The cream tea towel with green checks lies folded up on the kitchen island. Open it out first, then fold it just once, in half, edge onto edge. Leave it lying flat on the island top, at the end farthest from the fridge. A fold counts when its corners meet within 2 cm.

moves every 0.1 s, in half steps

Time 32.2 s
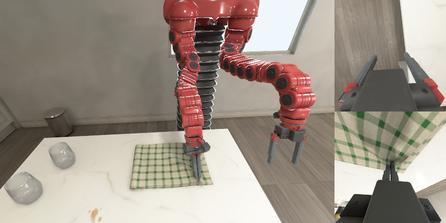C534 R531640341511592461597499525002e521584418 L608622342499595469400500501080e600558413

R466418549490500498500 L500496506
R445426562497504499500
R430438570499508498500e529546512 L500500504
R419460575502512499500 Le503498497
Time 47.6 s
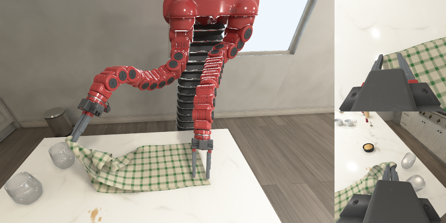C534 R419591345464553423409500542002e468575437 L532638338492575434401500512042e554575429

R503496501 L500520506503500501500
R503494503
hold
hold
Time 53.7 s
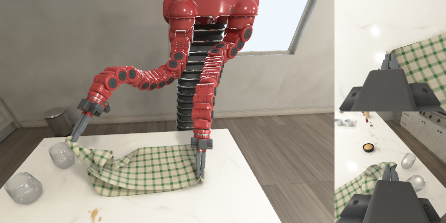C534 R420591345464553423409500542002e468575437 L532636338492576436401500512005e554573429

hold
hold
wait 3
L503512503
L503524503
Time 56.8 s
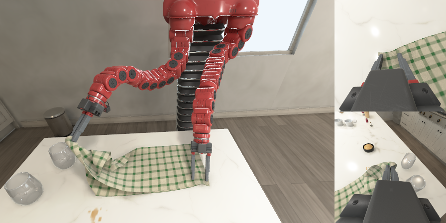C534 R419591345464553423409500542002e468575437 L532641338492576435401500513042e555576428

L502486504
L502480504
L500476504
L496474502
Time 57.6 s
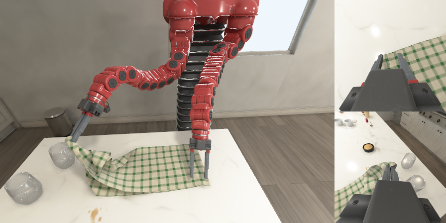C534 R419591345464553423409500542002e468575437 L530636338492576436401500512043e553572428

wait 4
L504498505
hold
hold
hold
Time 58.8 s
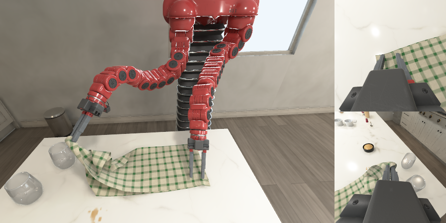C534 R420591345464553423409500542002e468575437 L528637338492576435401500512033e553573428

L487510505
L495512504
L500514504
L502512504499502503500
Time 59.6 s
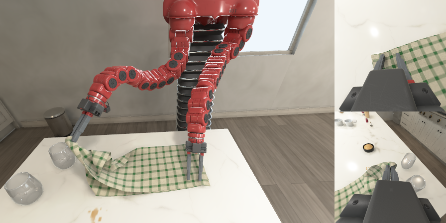C534 R420591345464553423409500542002e468575437 L526640338491576435401499513033e552574427

L504496505
hold
hold
hold
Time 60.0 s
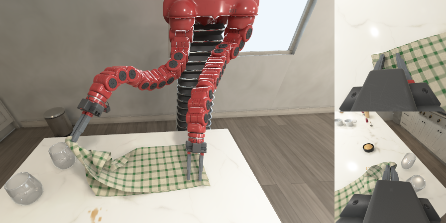C534 R419591345464553423409500542002e468575437 L526640338491576435401499512033e552574427

L502500504
L502502504
L504504505
L504506505
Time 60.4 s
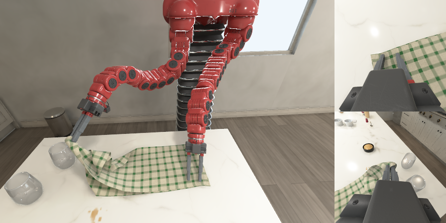C534 R419591345464553423409500542002e468575437 L526641338492576435401499512033e552575427

L504506505
L504508505
hold
L504506505
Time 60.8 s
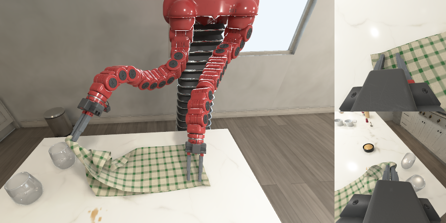C534 R420591345464553423409500542002e468575437 L526641338492575434401500512033e553575426

hold
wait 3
L504504505502500499500
hold
hold
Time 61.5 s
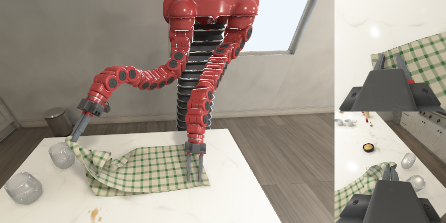C534 R420591345464553423409500542002e469575437 L526641338492575435401500512033e552575426

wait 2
L504506505500500500495
L504504505
hold
L505504507502500499495
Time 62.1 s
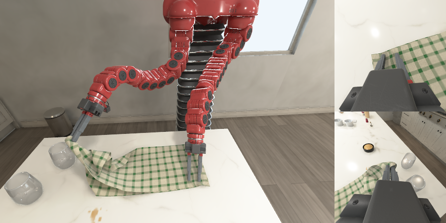C534 R419591345464553423409500542002e468575437 L526641338492575434401500512028e553576427

hold
L505504507502500499495
hold
L504504505503500501495
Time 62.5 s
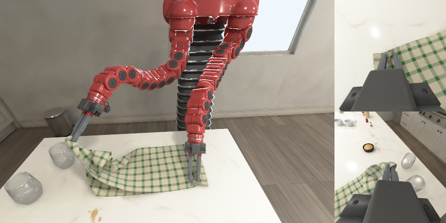C534 R420591345464553423409500542002e468575437 L526641338493575434401501512019e552576427

hold
L504504505503500501495
hold
L503504507500500500497
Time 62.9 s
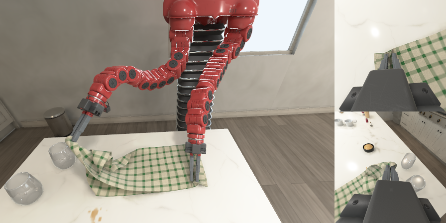C534 R420591345464553423409500542002e468575437 L526641338492575435401500512011e552575426

hold
L503506507500500500497
hold
L505504507
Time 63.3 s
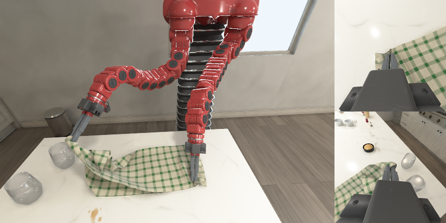C534 R420591345464553423409500542002e468575437 L526641338492575434401501512003e552576427

hold
hold
hold
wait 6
R503490501 L504480505
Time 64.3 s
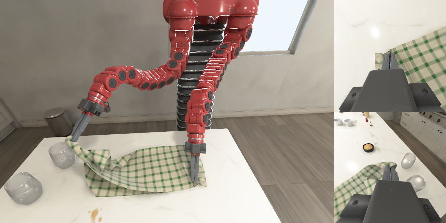C534 R419591345464553423409500542002e468575437 L526641338492575434401500512003e553576427

R503484503 L507456506e493472503
R506472504 L513420505e499470513
R509464505498500501500 L524396510498500501500e515482520
R515458505496498502500 L540388514493500503500e537500526
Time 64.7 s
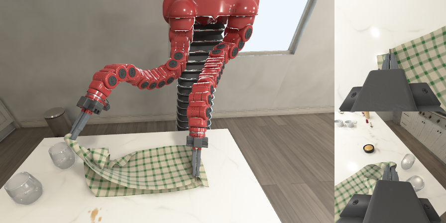C534 R420588345464553423409500542002e468573437 L528631338492575435401500512002e553574430

R520456502494496502500 L556388514488500503500
R523456503494496502500 L566388514486500502500
R523456503494496502500 L572388518483500501500
R525454503493494503500 L573388519483500501500
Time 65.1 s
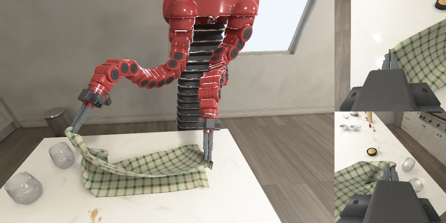C534 R423582345465551421409500541002e468571438 L537614340491571430401500512002e567576433

R525450503493494503500 L572386522481500501500
R523448503491494504500 L570384523482502503500
R519446503491494504500 L571388525482502503500e596480491
R517444504489492505500 L575388525484504502500
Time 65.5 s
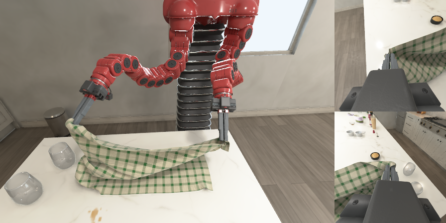C534 R427572346467546417407500537002e467569439 L550591345490561421401500513002e585574433

R517442504489492505500 L576392527484506502500
R517438504487490505500 L577392529484508502500
R516434502485490506500 L574388528483510505500
R516430502485488506500 L565382525481510506500
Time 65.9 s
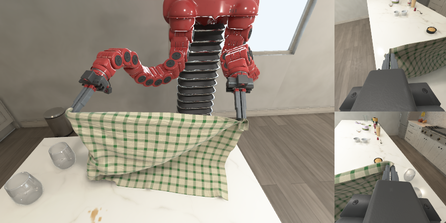C534 R430562346470539413405500532002e465567441 L562572349485552416402500518003e602568432

R512426504485488506500 L553374519478508505500
R512422504484488504500 L537366511476504506490
R508418503484488504500 L522362506476502506500
R508416503486486504500 L513360501474498506500
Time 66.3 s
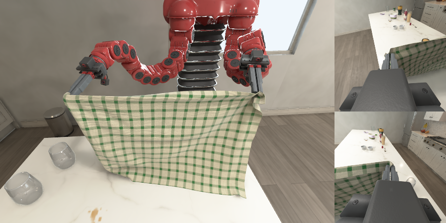C534 R432549346477530407403500525002e462563442 L568550352480540411403500522003e610559430

R508412503488486503500 L511358500473498507500
R508406503488484503500 L509358501473498507500
R506406504488484503500 L509358501471498508500
R504430505 L509396501478498505500
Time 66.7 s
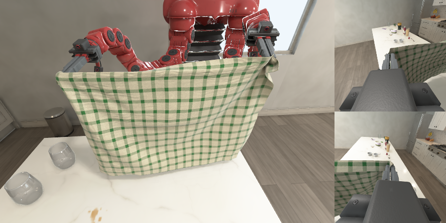C534 R434533346486523404401500515002e459555441 L569525352478524406403500522003e608549429

L507442501
R502486504 L508476503
R501496502498500501500
hold
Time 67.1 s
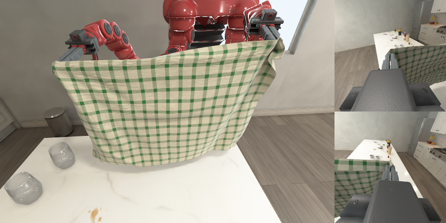C534 R434528346488521403401500512002e458552440 L569518352479519404402500522003e607546429

hold
hold
hold
L507498501
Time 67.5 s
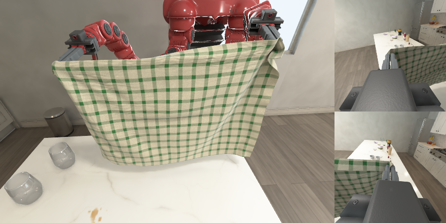C534 R434528346488520403401500512002e458552441 L569518352478519404402500522003e607546429

hold
hold
hold
hold
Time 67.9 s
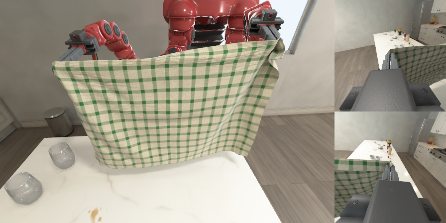C534 R434528346488520403401500512002e458552441 L569518351479519404402500522003e607546429

hold
hold
hold
hold
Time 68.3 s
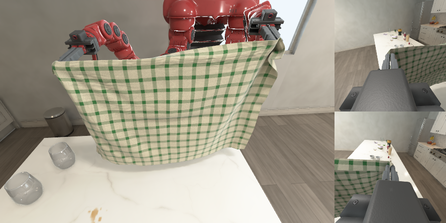C534 R434528346488520403401500512002e458552441 L569518351479519404402500522003e607546429

hold
hold
hold
hold
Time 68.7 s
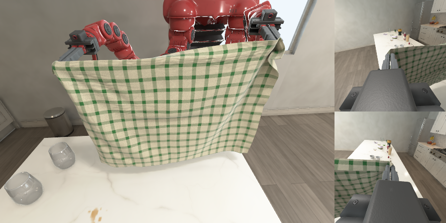C534 R434528346488520403401500512002e458552441 L569518351479519404402500522003e607546429

hold
hold
hold
hold
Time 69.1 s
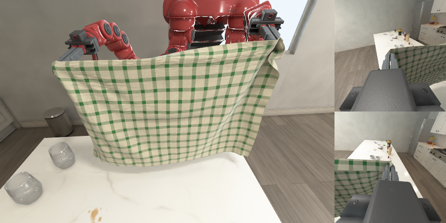C534 R434528346488520403401500512002e458552441 L569518351479519404402500522003e607546429

hold
hold
hold
hold
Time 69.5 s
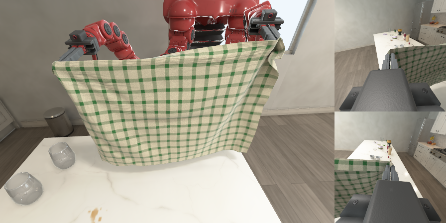C534 R434528346488520403401500512002e458552441 L569518351479519404402500522003e607546429

hold
hold
hold
hold
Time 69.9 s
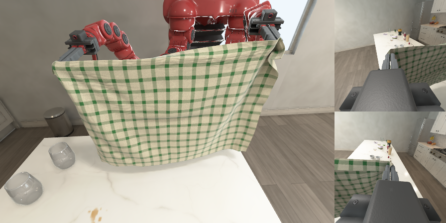C534 R434528346488520403401500512002e458552441 L569518351479519404402500522003e607546429

hold
hold
hold
hold
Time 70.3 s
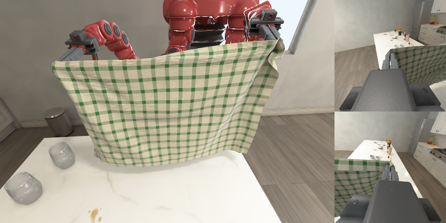C534 R434528346488520403401500512002e458552441 L569518351479519404402500522003e607546429

hold
hold
hold
hold
hold
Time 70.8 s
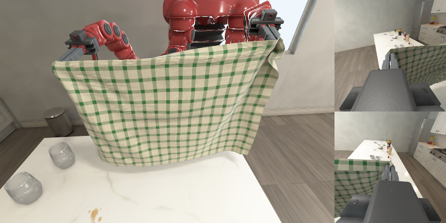C534 R434528346488520403401500512002e458552441 L569518351479519404402500522003e607546429

hold
hold
hold
hold
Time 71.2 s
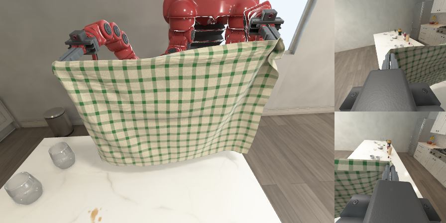C534 R434528346488520403401500512002e458552441 L569518351479519404402500522003e607546429

hold
hold
hold
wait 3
R503500460496496500500 L507494460493498503500
